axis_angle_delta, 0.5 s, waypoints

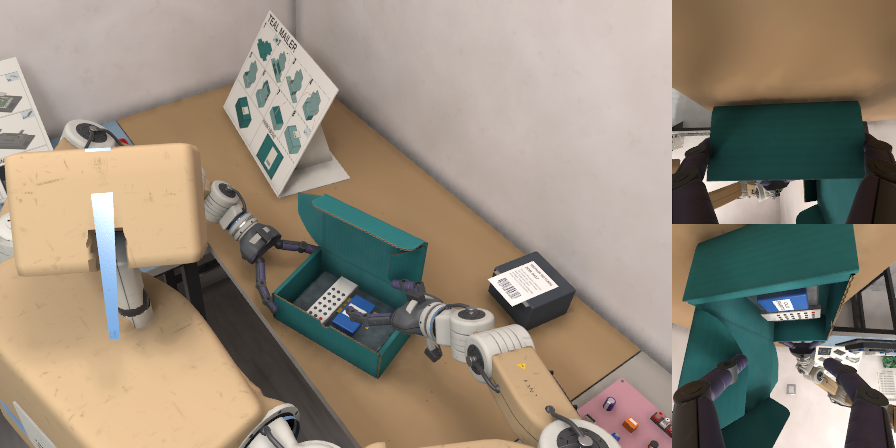R 438 -63 137, 17 87 -47, -98 20 0, 88, tips 0 -50 146, 0 54 147. L 432 116 43, 8 -90 -44, 100 9 0, 126, tips 0 86 138, 0 -82 140. Base. Camera -194 -481 1019, 56 46 -68, 65 -76 3

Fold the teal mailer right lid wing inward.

right position: 3.1 2.8 0.1; rotation: 0.02 -0.03 -1.00 8.6; gripper: 9.3; thumb: 0.0 -0.5 0.0; index: 0.0 0.0 0.0
left position: -0.1 -0.1 0.1; rotation: -0.10 0.38 -0.92 0.4; thumb: 0.0 -0.6 0.3; index: 0.0 1.1 0.5
base: 0.0 0.0 0.0
